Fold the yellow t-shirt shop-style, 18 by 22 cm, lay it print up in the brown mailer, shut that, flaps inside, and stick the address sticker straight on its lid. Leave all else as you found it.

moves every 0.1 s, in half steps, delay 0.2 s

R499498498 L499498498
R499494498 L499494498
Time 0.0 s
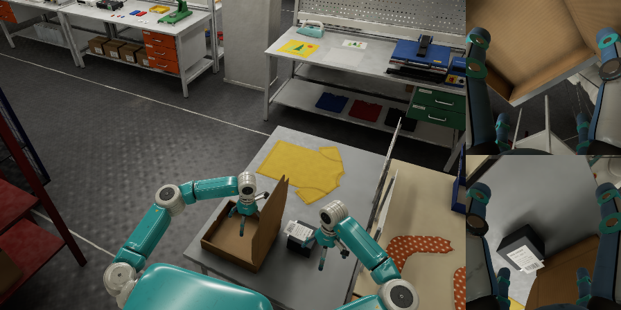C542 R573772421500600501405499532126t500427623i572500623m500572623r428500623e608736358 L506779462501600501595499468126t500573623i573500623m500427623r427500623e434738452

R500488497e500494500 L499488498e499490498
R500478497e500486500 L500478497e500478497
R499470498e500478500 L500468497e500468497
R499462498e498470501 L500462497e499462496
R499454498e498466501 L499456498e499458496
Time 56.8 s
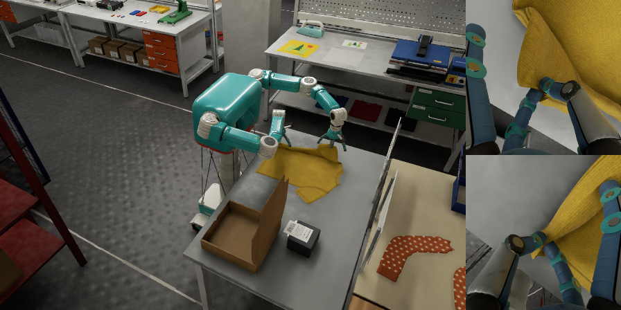C542 R558827646504599509452510413000t500495624i575500622m500508623r425500622e534773571 L631812617500600499453500412000t500503624i577500622m500490624r425500622e601754683

R500516504489500504500 L513520527
R499512503491500505500 L511518519
R498506501 L506510511
hold
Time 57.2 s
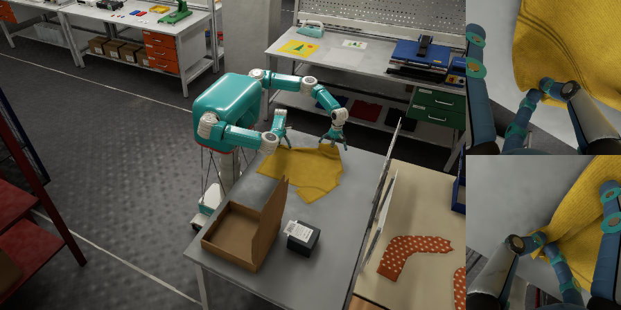C542 R558831646500600500452500412000t500495624i575500622m500508623r425500622e535773577 L635817623500600500453500412000t500503624i577500622m500490624r425500622e602756687

L498496501
hold
hold
R501500502
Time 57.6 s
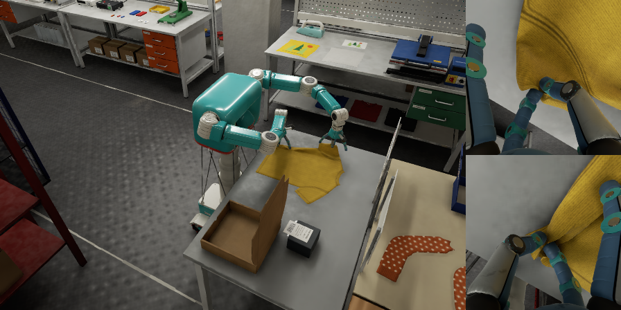C542 R558831646500600500452500412000t500495624i575500622m500508623r425500622e535773577 L635817623500600500453500412000t500503624i577500622m500490624r425500622e602757688

Rt500528476i503500498m500464465r497500498
R500500504t500509490i512500494m500484486r488500494
R500500504t500488499i512500493m500507499r488500493
R500500504t500483500i514500491m500515501r486500491
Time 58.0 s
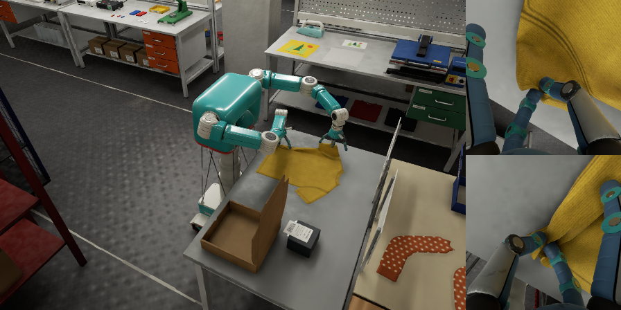C542 R559831646500600500452500412000t500495623i579500620m500508622r421500620e535773577 L635817623500600500453500412000t500503624i577500622m500490624r425500622e602757688

R501498506t500482501i508500494m500518503r492500494
Rt500490501i507500494r493500494
R500496504t500497500m500507501
R500498504t500501500
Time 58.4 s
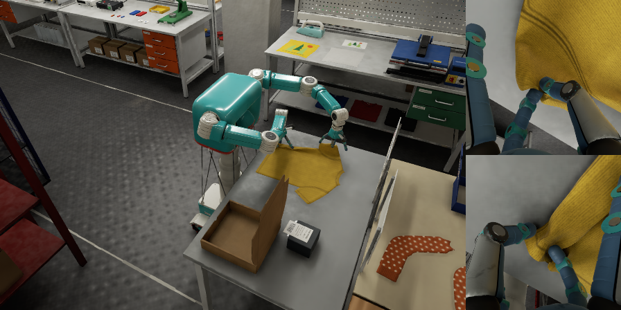C542 R559832647500600500452500412031t500477623i591500613m500521623r409500613e535773578 L635817623500600500453500412000t500503624i577500622m500490624r425500622e602757688

Ri504500497r496500497
hold
hold
Ri503500497r497500497
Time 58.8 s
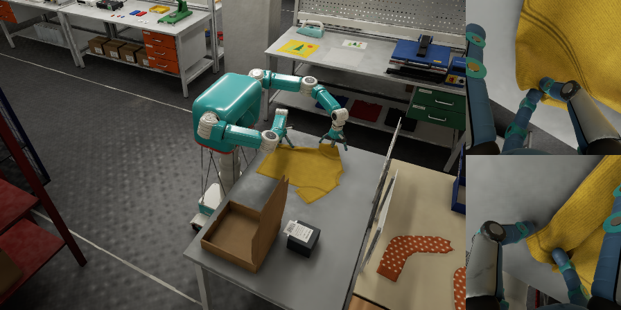C542 R559832648500600500452500412033t500478623i592500612m500524623r408500612e535773579 L635817623500600500453500412000t500503624i577500622m500490624r425500622e602757688

Ri503500497r497500497
Ri503500497m500500501r497500497
Rm500499501
R500496500
R500490500500504500500
R501484502500510500500m500499500
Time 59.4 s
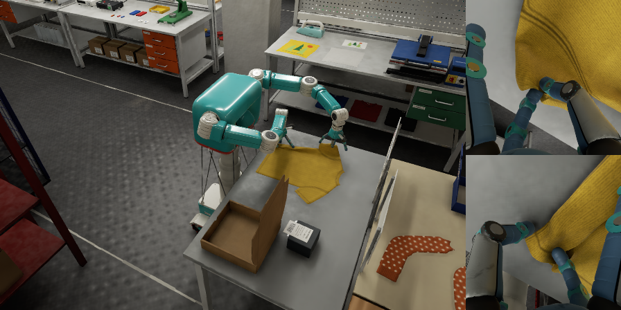C542 R559831648500600500452500412032t500478623i593500611m500523624r407500611e535773579 L635817623500600500453500412000t500503624i577500622m500490624r425500622e602757688

R499478503500514500500
R499476503500518500500
R500484500500526500500m500499499
R500492500500532500500
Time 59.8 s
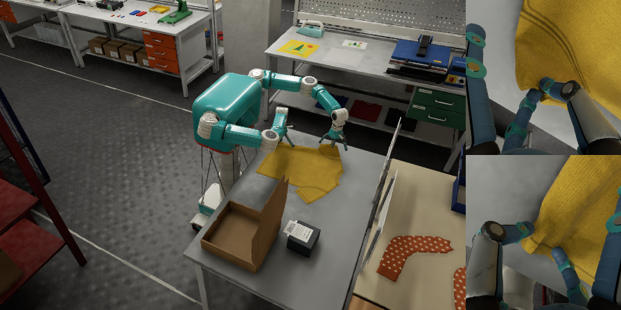C542 R559828648500600500444500417031t500478623i593500611m500522624r407500611e536771579 L635817623500600500453500412000t500503624i577500622m500490624r425500622e602757688

R503496501500534500500
R503498501500536500500
R503498501499536498500
R503498501499538498500
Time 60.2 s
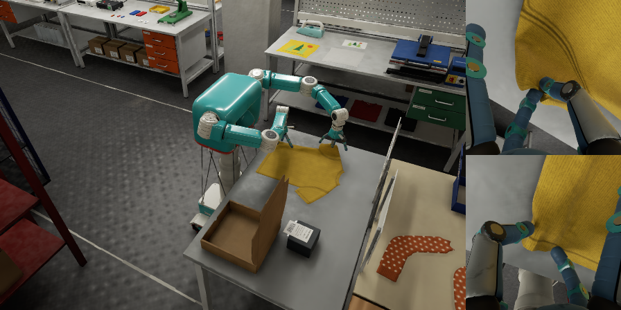C542 R560827648500600500425500434030t500478623i593500611m500521623r406500611e535772579 L635817623500600500453500412000t500503624i577500622m500490624r425500622e602757688

R503496501500538500500
R502496499500536500500e497514504
R504498498500536500500
R503500501500536500500
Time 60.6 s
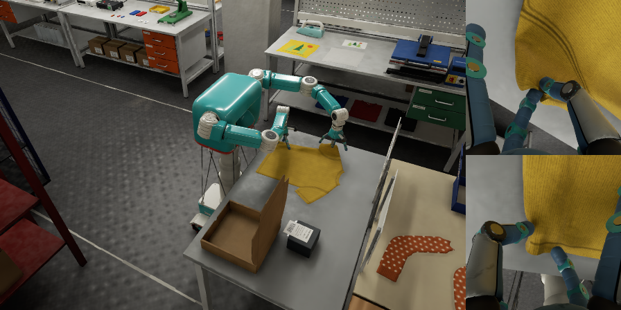C542 R561827648500600500409500458030t500478623i594500611m500521623r406500611e535773579 L635817623500600500453500412000t500503624i577500622m500490624r425500622e602757688

R503498501500538500500
R503496501500538500500
R502496499500536500500
R502498499500536500500
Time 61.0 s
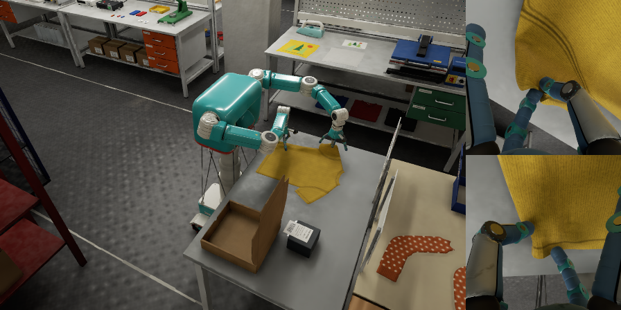C542 R562827648500600500401500485030t500478623i594500611m500521623r406500611e535775580 L635817623500600500453500412000t500503624i577500622m500490624r425500622e602757688

R503498501499536498500
R503498501497536499500
R500498500498538501500
R500498500500538500500
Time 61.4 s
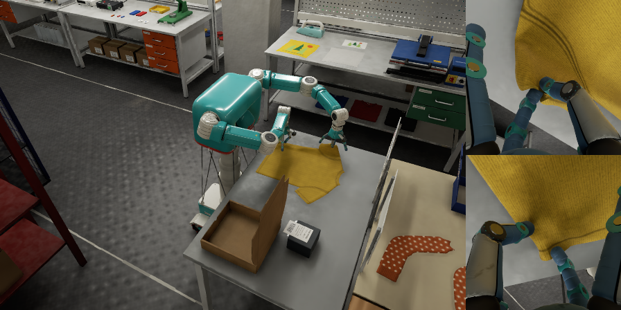C542 R563827648500600500401500512030t500478623i594500611m500521623r406500611e534776580 L635817623500600500453500412000t500503624i577500622m500490624r425500622e602757688

R500500500500534500500
R498504501500528500500
R498512501500522500500
R498518501500518500500
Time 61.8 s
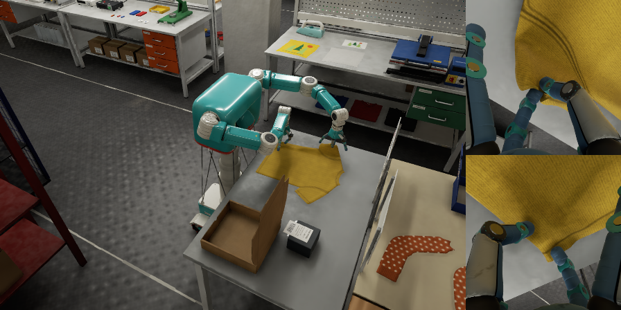C542 R563828647500600500407500537030t500478623i594500611m500521623r406500611e534777580 L635817623500600500453500412000t500503624i577500622m500490624r425500622e602757688

R498520501500514500500
R498516501499510498500
R498508501
R497502499500502500500
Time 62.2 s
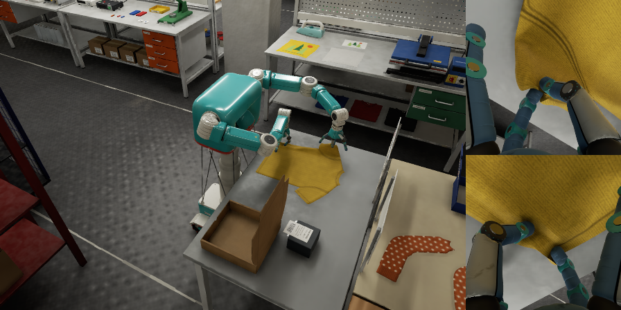C542 R563832647500600500412500547030t500478623i594500611m500521623r406500611e533780581 L635817623500600500453500412000t500503624i577500622m500490624r425500622e602757688

Rm500501501
Rm500502501
R500500500
R498490501t500500501
R496482502m500502502
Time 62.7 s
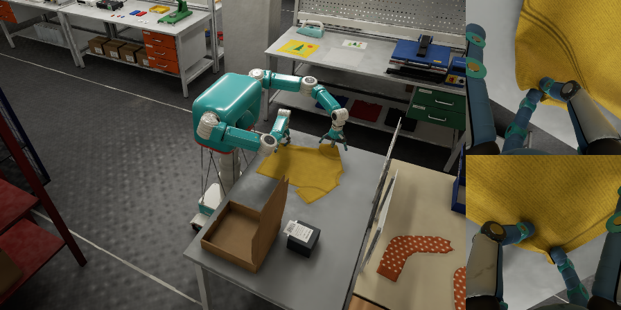C542 R563832647500600500412500548029t500478623i594500611m500521622r406500611e533780581 L635817623500600500453500412000t500503624i577500622m500490624r425500622e602757688

R498480505502500499500m500501501
R500482509504500498500
R501488515505500497500m500499499
R502492520507500496500
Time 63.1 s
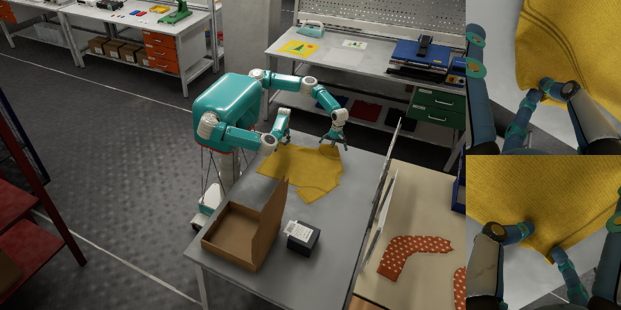C542 R563829648500600501412500548031t500478624i594500611m500523624r406500611e534778581 L635817623500600500453500412000t500503624i577500622m500490624r425500622e602757688

R501494515
hold
hold
hold
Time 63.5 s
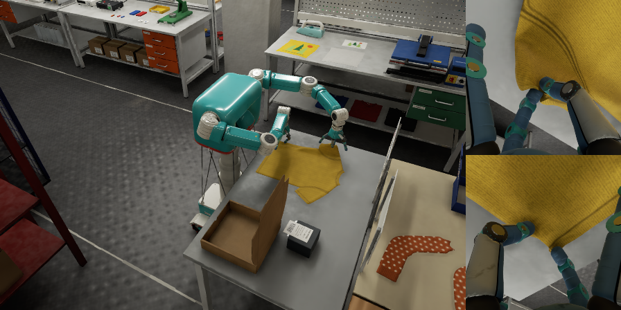C542 R564828651502600504412500548030t500478624i594500611m500522623r406500611e534778582 L635817623500600500453500412000t500503624i577500622m500490624r425500622e602757688

hold
R503502505503486496500
R507506508504476495500
R506508506503480496500
R503510505502488499500
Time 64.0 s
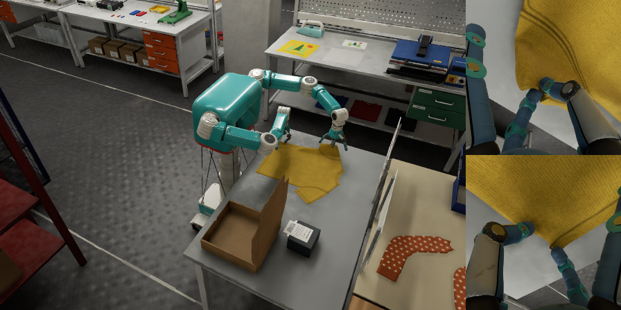C542 R565829652503600506408501540030t500478624i594500611m500522623r406500611e534778582 L635817623500600500453500412000t500503624i577500622m500490624r425500622e602757688

R500514504
R498514501
R498508501
hold
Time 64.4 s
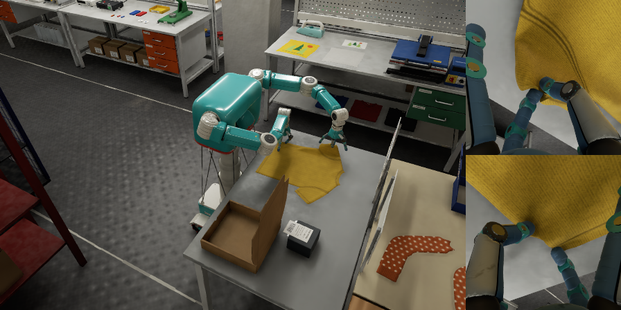C542 R565832653503600507406501535029t500478624i594500611m500521622r406500611e533780582 L635817623500600500453500412000t500503624i577500622m500490624r425500622e602757688

Rt500500499
Rm500502501
Rt500505500m500498501
Rt500504500m500497501
R502502499t500504500
R504502498t500505500m500497501
R504502498499500498500m500497501
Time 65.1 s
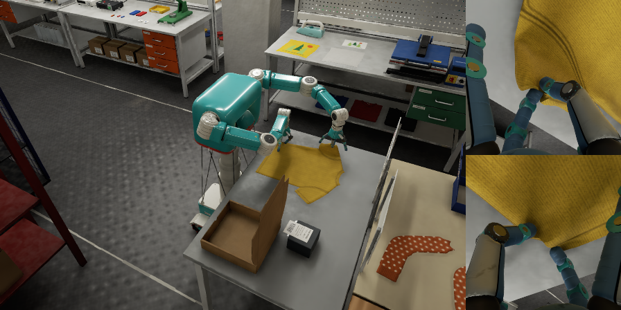C542 R565832653503600507406500535023t500482623i594500611m500518622r406500611e533780582 L635817623500600500453500412000t500503624i577500622m500490624r425500622e602757688

R504502498t500504500m500497501
R504502498t500505500m500497501
R505502497t500505500m500497501
Rt500505500m500497501
